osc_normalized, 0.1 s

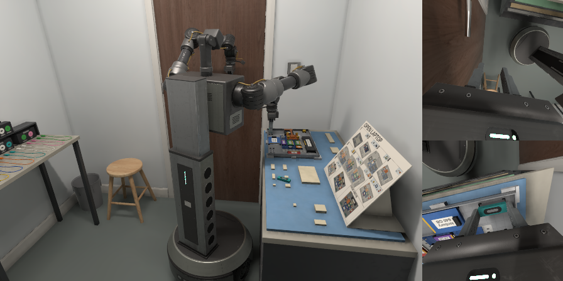R 481 -179 860, 0 0 -100, 89 45 0, 59. L 537 160 1123, 0 1 -100, -93 -37 -1, 38. Base. Camera -1061 -849 1509, 73 55 -40, 59 -81 -4

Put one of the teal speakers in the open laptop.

[0.002, -0.001, -0.020, 0.000, 0.000, 0.000, 0.02, 0.000, 0.000, 0.000, 0.000, 0.000, 0.000, 0.32, 0.000, 0.000, 0.000]
